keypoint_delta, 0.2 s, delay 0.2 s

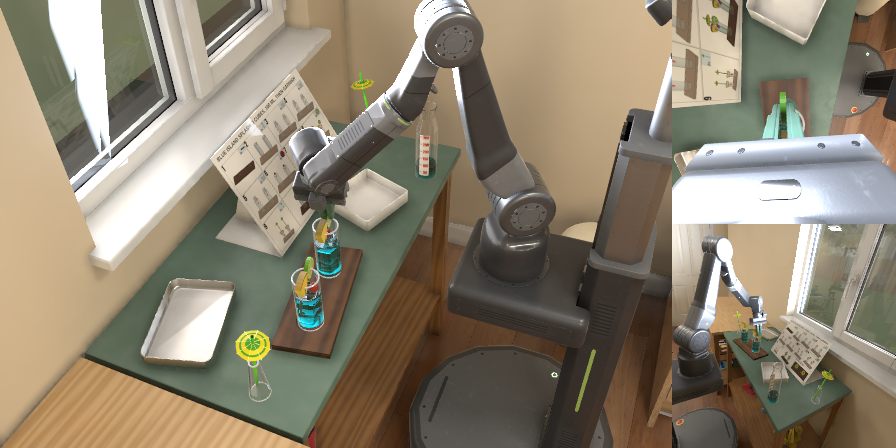R -84 1050 1198, 7 96 27, 97 0 -24, 7. Base. Camera 1220, -4 67 74, 100 6 0

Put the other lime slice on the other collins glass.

R500502499481499507520499498 B500500500
